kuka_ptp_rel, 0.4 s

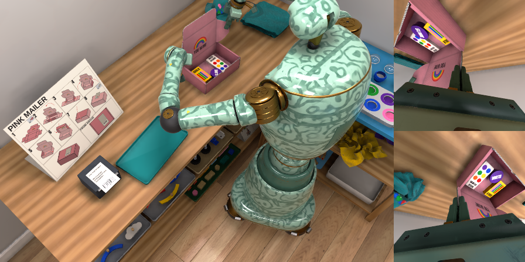R joints 87 36 -76 87 109 -95 30, 585 -151 177, 18 23 -96, -75 66 2, 2. L joints 72 47 -68 101 90 -63 18, 580 145 161, 42 -51 -75, 76 65 -2, 2. Torso joints 301. Base. Camera -286 890 1341, 39 -38 -84, -69 -72 0

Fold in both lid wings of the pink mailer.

R: PTP_REL {A1 0.78, A2 0.24, A3 -1.87, A4 3.37, A5 -3.08, A6 0.86, A7 11.88}
R: GRIP(0.0)
L: PTP_REL {A1 -0.01, A2 -0.40, A3 -1.30, A4 5.15, A5 -10.65, A6 -2.64, A7 17.87}
L: GRIP(0.0)
